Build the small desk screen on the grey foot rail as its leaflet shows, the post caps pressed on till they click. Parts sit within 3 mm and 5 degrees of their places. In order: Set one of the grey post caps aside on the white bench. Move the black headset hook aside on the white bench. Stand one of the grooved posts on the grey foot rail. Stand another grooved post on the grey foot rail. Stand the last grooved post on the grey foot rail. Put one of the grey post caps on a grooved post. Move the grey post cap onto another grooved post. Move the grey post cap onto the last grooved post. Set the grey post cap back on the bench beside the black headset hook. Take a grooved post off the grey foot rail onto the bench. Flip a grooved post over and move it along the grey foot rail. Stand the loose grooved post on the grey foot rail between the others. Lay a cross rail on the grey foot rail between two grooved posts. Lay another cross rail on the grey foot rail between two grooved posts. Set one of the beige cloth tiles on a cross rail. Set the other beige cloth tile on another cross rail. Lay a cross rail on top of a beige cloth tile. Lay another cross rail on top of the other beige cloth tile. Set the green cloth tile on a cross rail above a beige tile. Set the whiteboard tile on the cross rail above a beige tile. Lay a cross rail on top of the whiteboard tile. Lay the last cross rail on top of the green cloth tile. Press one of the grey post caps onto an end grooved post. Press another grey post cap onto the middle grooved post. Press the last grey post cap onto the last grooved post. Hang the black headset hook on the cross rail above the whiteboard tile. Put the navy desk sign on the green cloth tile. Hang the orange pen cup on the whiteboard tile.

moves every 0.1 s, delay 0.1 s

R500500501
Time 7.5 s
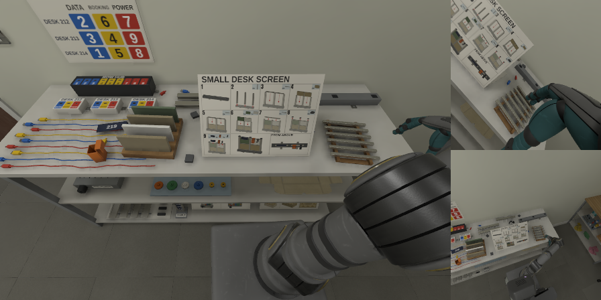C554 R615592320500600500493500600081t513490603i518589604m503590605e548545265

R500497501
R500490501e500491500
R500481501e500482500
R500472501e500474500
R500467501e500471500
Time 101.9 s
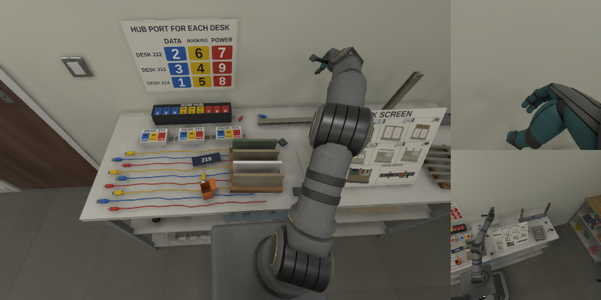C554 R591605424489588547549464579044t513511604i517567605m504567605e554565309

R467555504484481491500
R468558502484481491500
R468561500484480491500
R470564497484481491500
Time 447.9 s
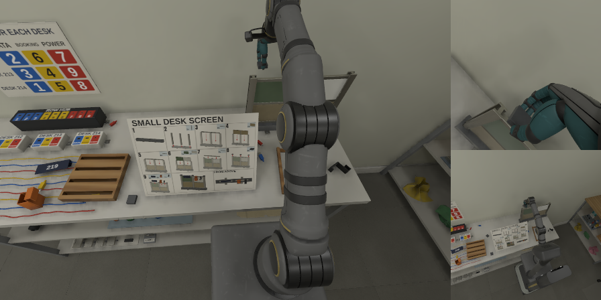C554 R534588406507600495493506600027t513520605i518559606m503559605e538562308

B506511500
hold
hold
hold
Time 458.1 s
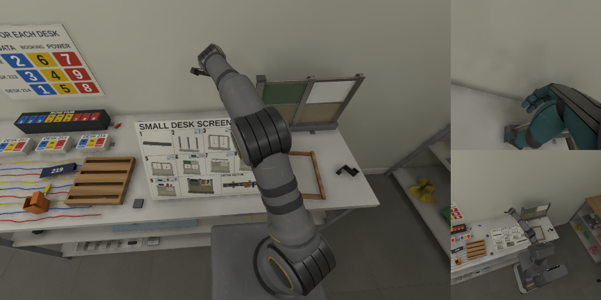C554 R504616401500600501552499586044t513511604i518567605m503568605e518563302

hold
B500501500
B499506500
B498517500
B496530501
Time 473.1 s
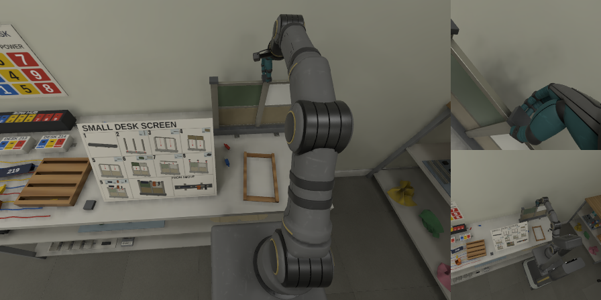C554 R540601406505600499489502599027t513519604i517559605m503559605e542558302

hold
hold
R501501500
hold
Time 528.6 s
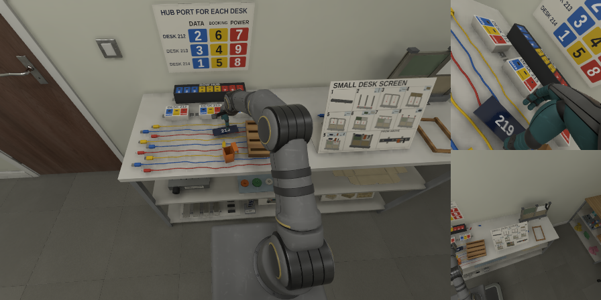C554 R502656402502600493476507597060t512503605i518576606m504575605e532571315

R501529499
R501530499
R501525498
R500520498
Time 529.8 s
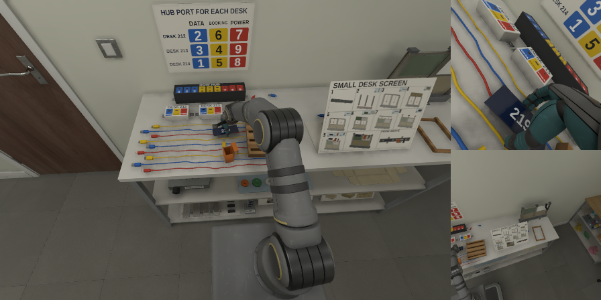C554 R503668402502600493476507597053t513506605i518574606m504571605e531576318

Rm500495500
Rt500503500i500498500m500495500
Rt500504500m500495500
Ri500498500m500495500
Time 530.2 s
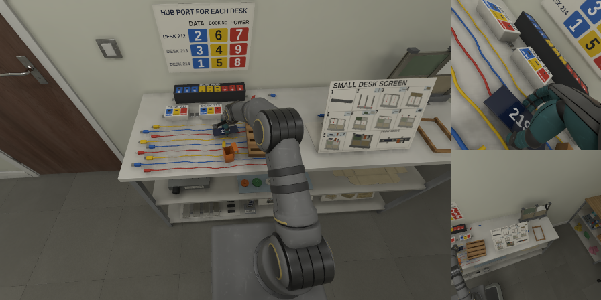C554 R503668402502600493476507597047t513509605i518572606m504566605e531576318

Rt500499500i500498500m500500499
hold
Ri500497500
hold
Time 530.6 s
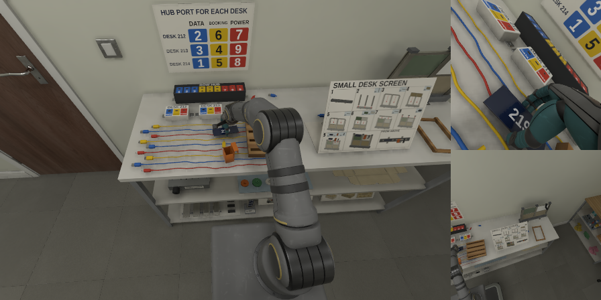C554 R503668402502600493476507597046t513509605i518569606m504566605e531576318

Ri500497500
Ri500496500m500500501
Ri500495500
Ri500494499
Ri500493500
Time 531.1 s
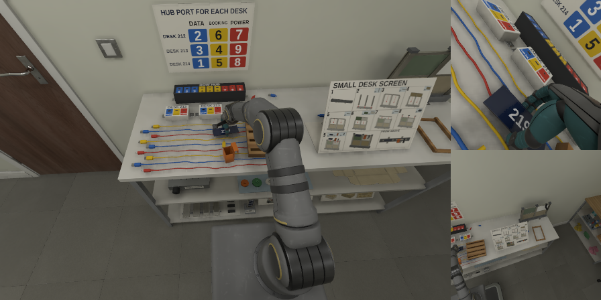C554 R503668402502600493476507597044t513508605i517564606m504566606e531576318

Rt500503499i500497499m500499499
Rt501509499i500496499m500497499
hold
Ri500495499m500497500
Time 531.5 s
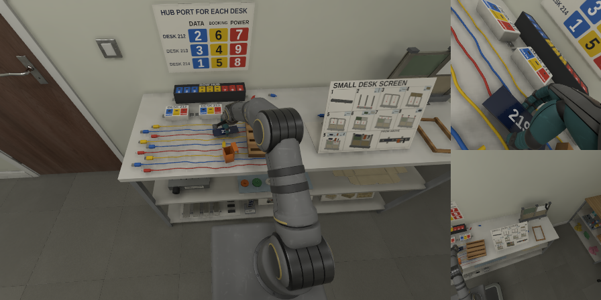C554 R503668402502600493476507597042t513509604i518563605m504564605e531576318

Ri500494499
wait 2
R501487500
R501475499500500501500
R505464494499500502500
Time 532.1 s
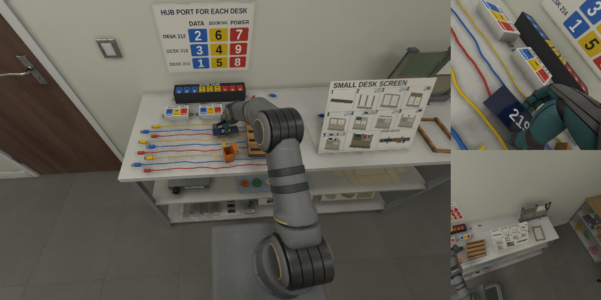C554 R503666402502600493476507597041t513509604i518563605m504564605e531575317

R511459487497501505500
R520457477495503508500
R529457467492505512500
R535457460491507514500
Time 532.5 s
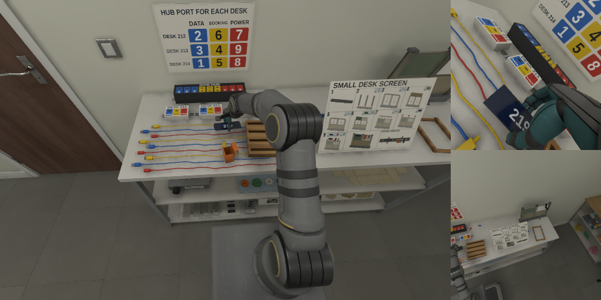C554 R507653396495599489478509597041t513509604i518563605m504564605e539566311

R539458456491508516500
R541459454491508517500
R543461454492509517500
R546463454492510518500
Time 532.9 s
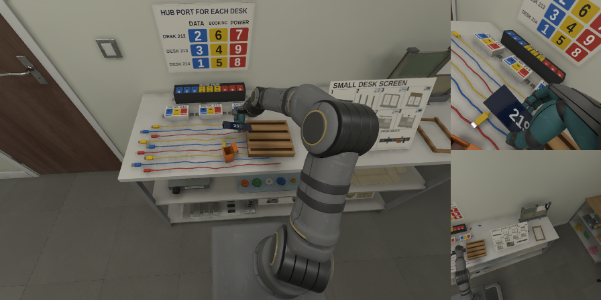C554 R517642384479596483483514598041t513509604i518563605m504564605e548558302

R548466454493510518500
R550468454494511519500
R552471455496512519500
R555475457497513520500
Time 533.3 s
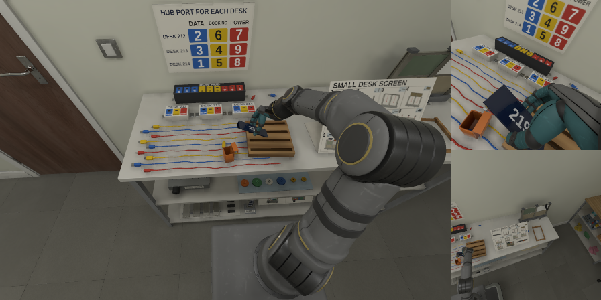C554 R531631370460589480491518598041t513509604i518563605m504564605e555551286

R557479460499514521500
R558484464500514521500
R558489469502514521500
R557495474504514521500
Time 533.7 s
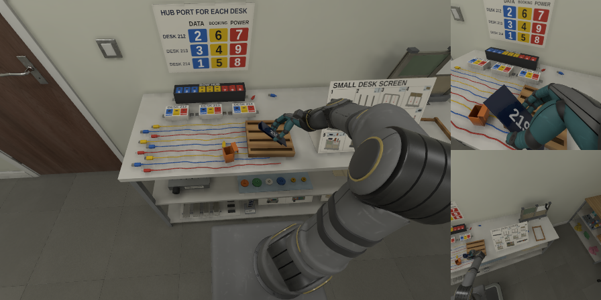C554 R550624357437577488503519598041t513509604i518563605m504564605e553547275

R556501480505514521500
R554506486507514520500
R551511491507513519500e546516497
R544513496507512517500
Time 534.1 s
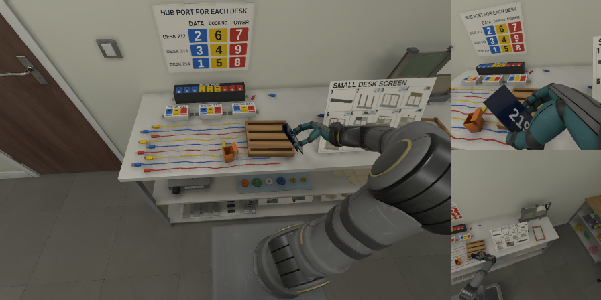C554 R564625353422563501513515598041t513509604i518563605m504564605e560548274

R536513499506510514500
R523509501505506510500
R513505501
R505502501
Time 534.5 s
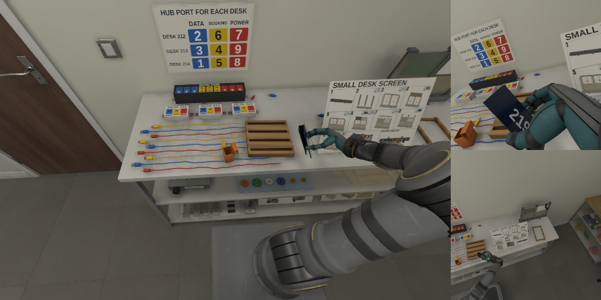C554 R575628352414550512520511597041t513509604i518563605m504564605e574554273

R502501500500501500500
R500500500
hold
hold
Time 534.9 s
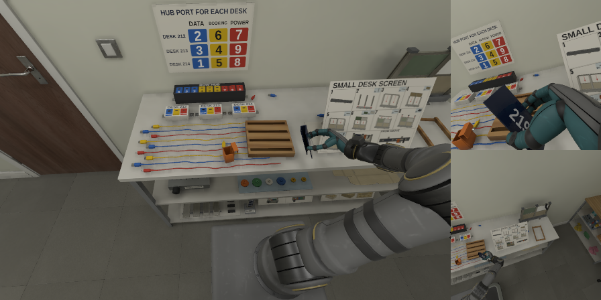C554 R575628352414550513521511597041t513509604i518563605m504564605e574554273

hold
R500500501 B500497500
B501492500
B502486500
B502479500
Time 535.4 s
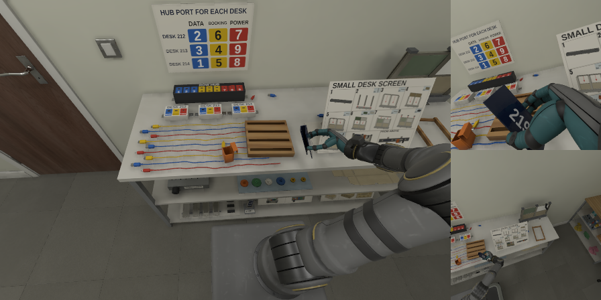C554 R575628353414550513521511597041t513509604i518563605m504564605e575554274

B502473500
B503467500
B504462500
B504456500
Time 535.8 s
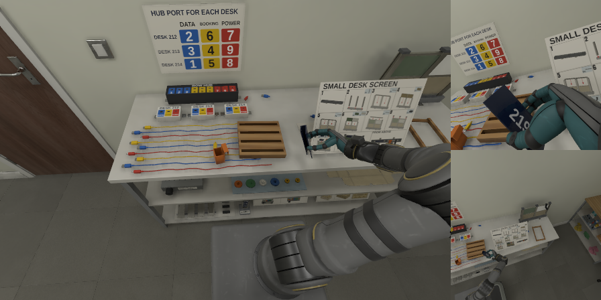C554 R575628353414550513521511597041t513509604i518563605m504564605e576554274

B505451499
B505446499
B506442500
B506438500
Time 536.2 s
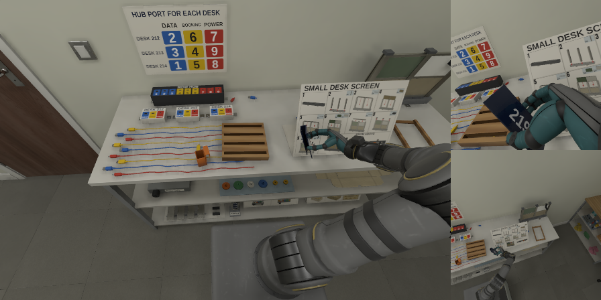C554 R575628353414550513521511597041t513509604i518563605m504564605e574554273

B506434500
B506431500
B507429499
B507427499
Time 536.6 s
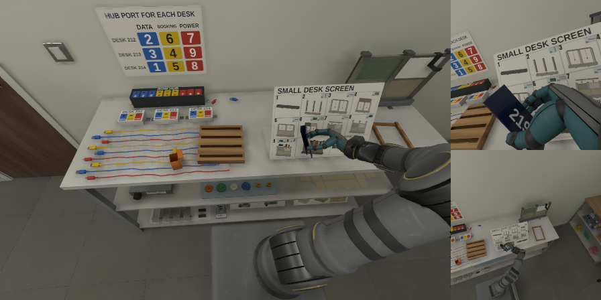C554 R575628353414550513521511597041t513509604i518563605m504564605e577554274

B507425500
B507423500
B508422499
B508422499
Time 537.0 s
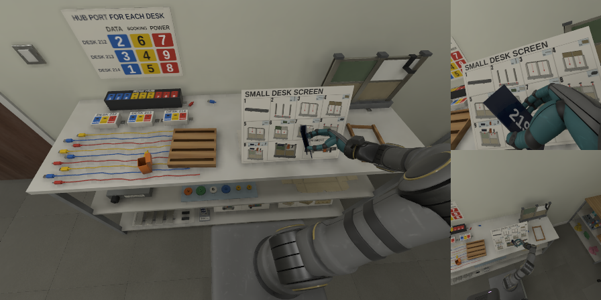C554 R575628353414550513521511597041t513509604i518563605m504564605e578554274

B508423500
B507424500
B507425500
B507427500
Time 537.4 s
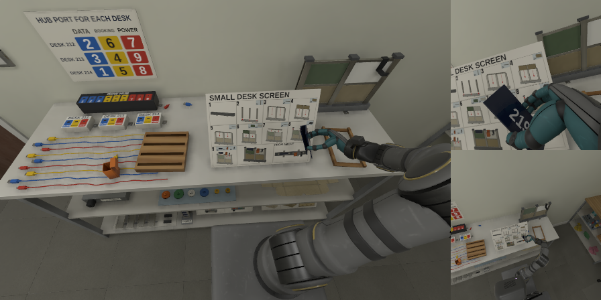C554 R575628352414550513521511597041t513509604i518563605m504564605e578554274

B507430499
B506433499
B506436500
B506439500
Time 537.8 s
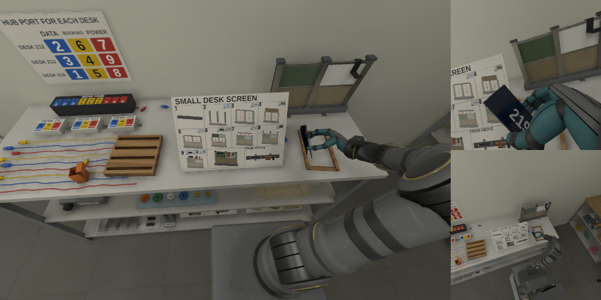C554 R575628352414550513521511597041t513509604i518563605m504564605e577554274

B506443500
B505448500
B504453500
B504458499
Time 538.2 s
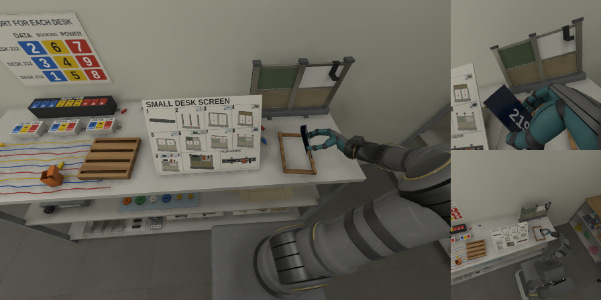C554 R575628352414550513521511597041t513509604i518563605m504564605e576554273

B504464499
B503469500
B502475500
B502481500
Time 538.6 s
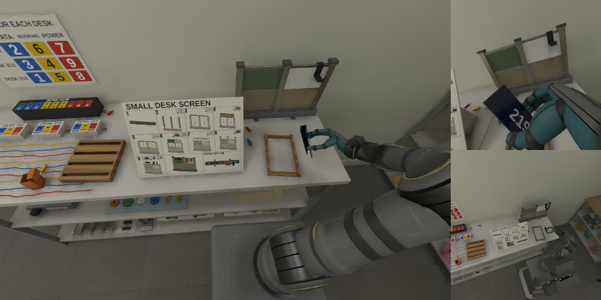C554 R575628352414550513521511597041t513509604i518563605m504564605e575554273

B501488500
B500494500
hold
hold
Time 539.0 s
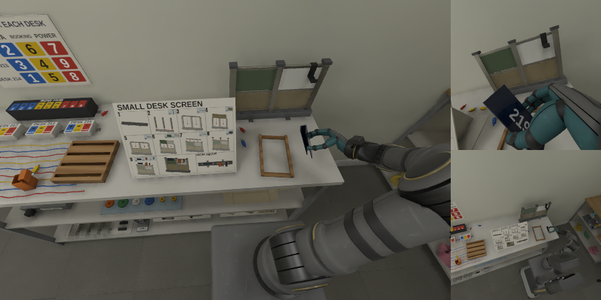C554 R575628353414550513521511597041t513509604i518563605m504564605e573554273

hold
hold
R507505505502502504500
R514512510505504509500
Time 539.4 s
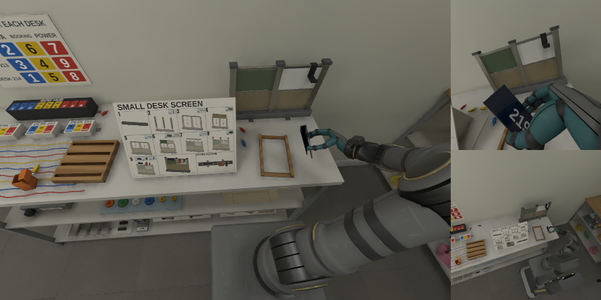C554 R575628353414550513521511597041t513509604i518563605m504564605e574555273

R525520516507506514500
R532527520509508517500
R536532525511509519500
R537537529511510519500
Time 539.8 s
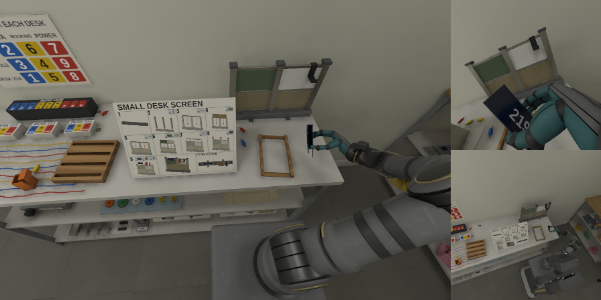C554 R584635359409533523527507596041t513509604i518563605m504564605e588566276

R536540533512510520500
R534541536511509519500
R529538536510508518500
R523533532509506515500
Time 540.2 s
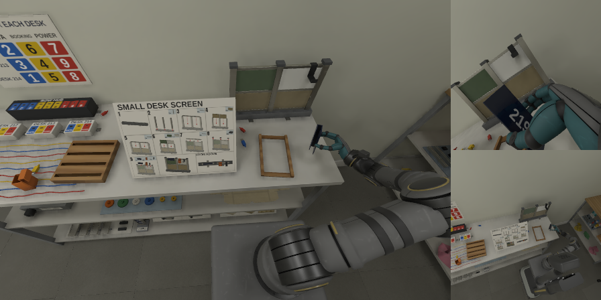C554 R594646369406511534534502594041t513509604i518563605m504564605e600589281

R514523522506505510500
hold
hold
hold
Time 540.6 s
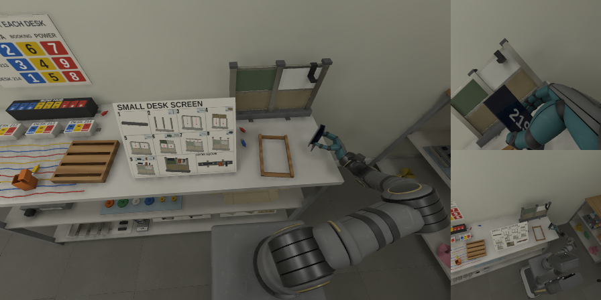C554 R598651375407501538538500593041t513509604i518563605m504564605e602600285

hold
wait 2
R501507501500499499500
R501514501501498498500
R501517501
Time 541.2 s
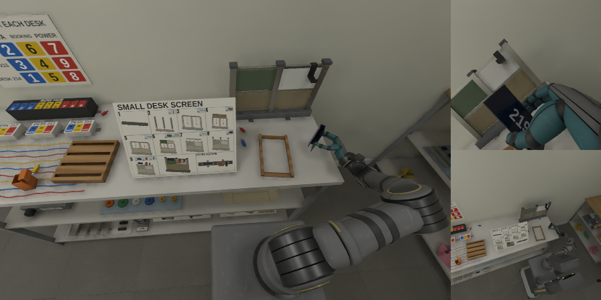C554 R598652375407501538538500593041t513509604i518563605m504564605e602601285

R501516501
R500513500
R500511500500500499500
hold
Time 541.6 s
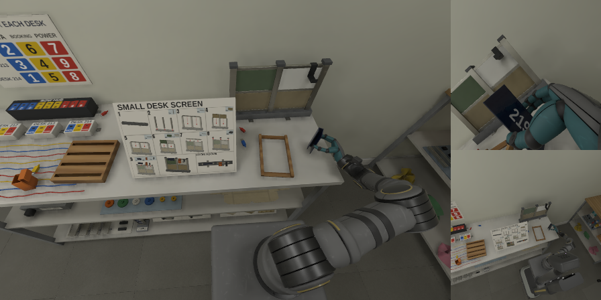C554 R598657375407502536536498593041t513509604i518563605m504564605e602605287

hold
hold
hold
hold
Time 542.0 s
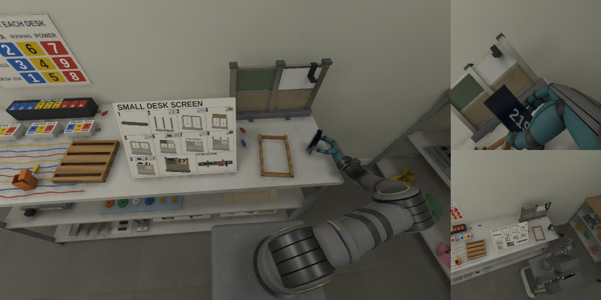C554 R598658375407502536536498593041t513509604i518563605m504564605e602606287

Rt500504500i500497500
Rt499500500i500499500m500499500
Rt500499500i500501500m500501500
Rt500498500i500502500m500502500
Rt500498500i500503500m500503500
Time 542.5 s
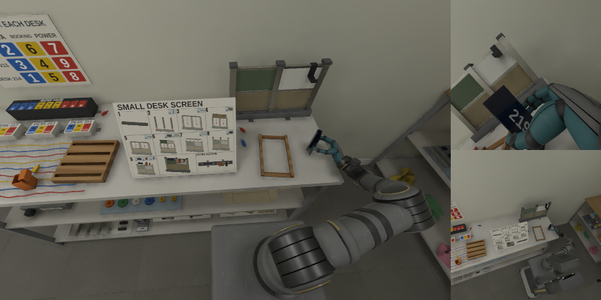C554 R598658375407502536536498593044t512508604i518564605m504565605e602606287

Rt500497500i500503500m500504500
Rt500493500i500510500m500510500
Rt500496500
hold
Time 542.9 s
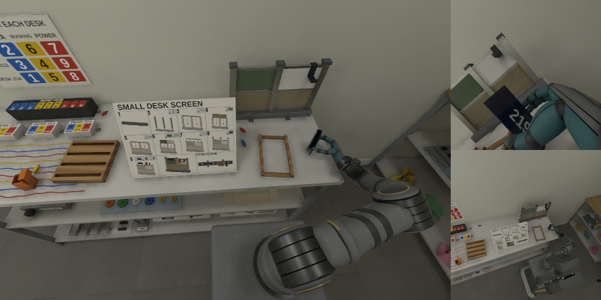C554 R598658375407502536536498593058t512503604i518573606m504573606e602606287

hold
R506500498t500501500
R516500494
R526498489t500507500i500495500m500494500
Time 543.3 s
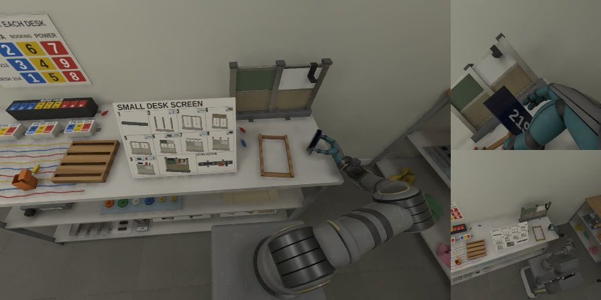C554 R600658374407502536536498593059t512503604i518575605m504575605e602606287

R532495486500499499500t500512500i500489500m500489500
R527485485500495496500t500504500i500498500m500499500
R516470486501491492500t501508500i500496500m500498500
R503455487502487488500t500502500i500497500m500496500
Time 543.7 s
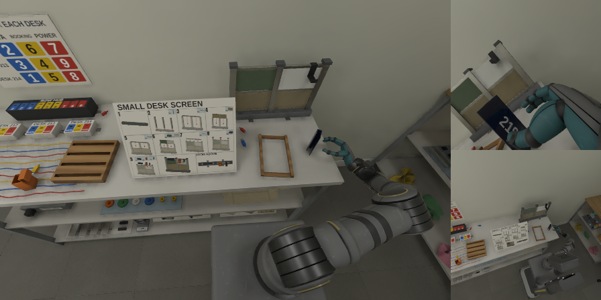C554 R608655370406505533533497594046t512511604i518569605m504570606e602607286

R493446488503484486500t500504500i500495500m500495500
R487443489503482484500t500503500i500495500m500495500
R484445490502481483500t500503500i500498500m500499500
R481448491502481482500t500507499i500496499m500498499
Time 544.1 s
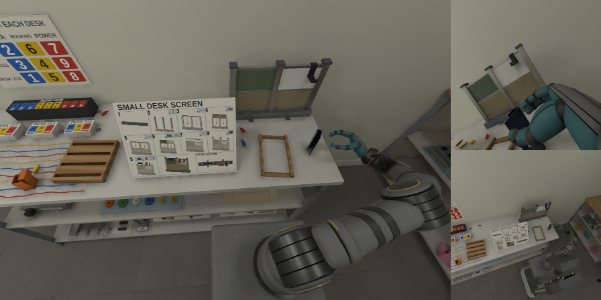C554 R606639366403520517515490598036t513515604i518564606m504565606e600594286

R479452492502482482500t500499500i500499500m500499500
R477458493502482482500t500499500m500499500
R475463495501482482500
R473469496500482482500
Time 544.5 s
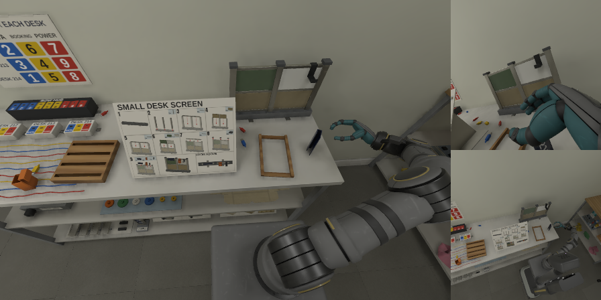C554 R599626363408538499494487599035t513516604i518563605m504564605e595582287

R471475498500482482500
R468482499500481482500
R466489500499480483500
R464497501499479484500
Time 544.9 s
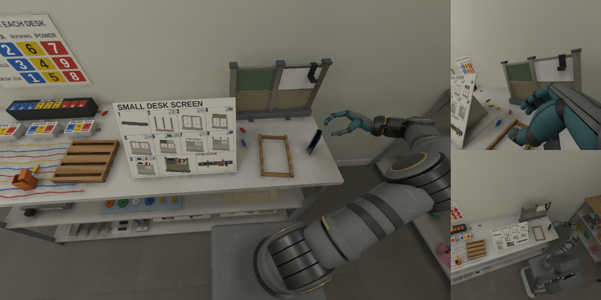C554 R590620361419555482472490596035t513516604i518563605m504563605e589574289

R463504501498478486500
R462511501498478488500
R462518502498477490500
R465522502498478492500
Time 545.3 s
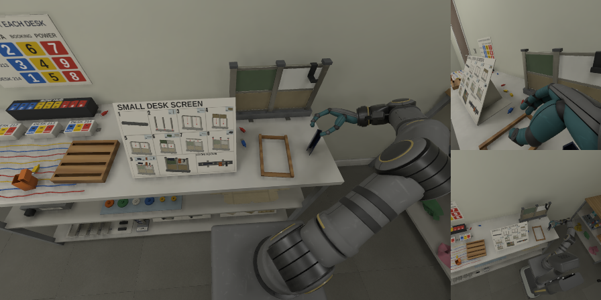C554 R581622361432564466453497588035t513516604i518563605m504563605e586572292

R469523502499480494500
R477518501499485496500
R486511501
hold
